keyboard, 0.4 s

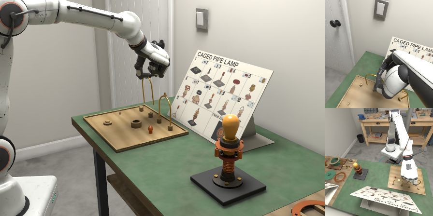R -60 382 1373, -18 93 33, 88 0 47, 0, tips 25 56 154, 27 74 157, 9 64 90, -14 60 80, -31 59 72. Camera 554, 0 35 94, 100 1 0

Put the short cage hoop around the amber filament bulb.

> d22 r46 s75 k1 e10 middle 0 0 -1 ring 0 1 -1
